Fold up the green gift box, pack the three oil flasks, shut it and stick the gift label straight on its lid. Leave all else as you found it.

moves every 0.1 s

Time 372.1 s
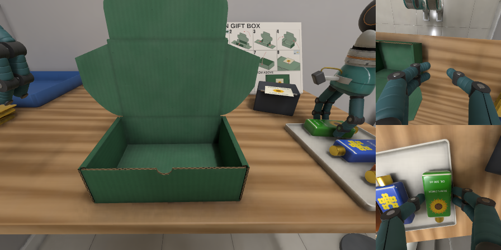C530 R591555340500600501511499599051t500466645i512534647m488535647e609482269 L438519299514599500401514499031t500525645i512477646m488476646e373475252 E500530

Rt500499500i500495500m500495500
Ri500495500m500495500
Rm500495500
Rt500504499i500497499m500497499
Rt500511498i500492498m500493499
Rt500517496i500488497m500488497
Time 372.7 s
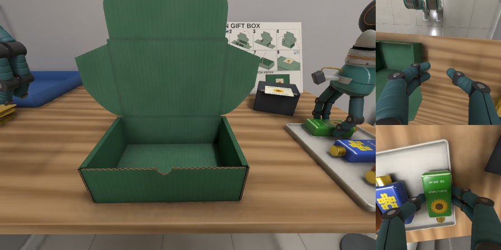C530 R591555340500600501511499599047t500469645i512531646m488533646e609482269 L438519299514599500401514499031t500525645i512477646m488476646e373475252 E500530

R500502498t500516496i500486497m500487497
R500499498t500515496i500485496m500485497
R500493498i500485497
R500479499
R497468498500499500500m500487498
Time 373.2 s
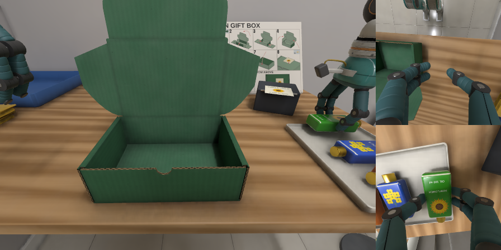C531 R591549340500600500511500599045t500469645i512530646m488531646e610480268 L438518299514599500401514499031t500525645i512477646m488476646e373475252 E500530

R484471487501489501500
R468480475501478502500
R459485468500473501500
R455486467500472501500
R452487468501472501500e502492498
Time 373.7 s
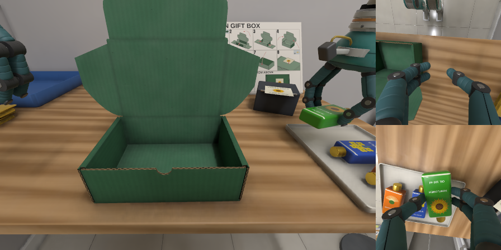C530 R571539326498600501469498595045t500469645i512530646m488531647e615476264 L438518299514599500401514499031t500525645i512477646m488476646e373475252 E500530

R451488469501471501500
R448488470500471501500
R447491472500472500500 L500501500
R446491476501473500500
R446493478500473500500
